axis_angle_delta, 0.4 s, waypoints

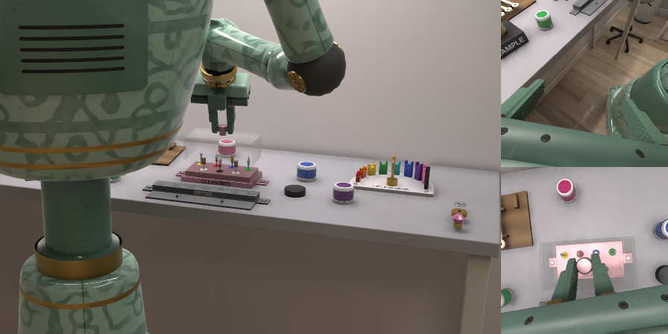R 428 -306 113, 40 -14 -91, -36 -93 -1, 21. L 334 148 61, 9 -77 -63, -98 5 -20, 110. Base. Camera -1160 29 554, 92 -23 -31, -24 -97 2

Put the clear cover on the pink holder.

right position: 0.0 0.1 -1.6; rotation: 0.31 -0.45 0.84 0.1; gripper: 0.0
left position: 0.0 0.0 0.0
base: 0.0 0.0 0.1
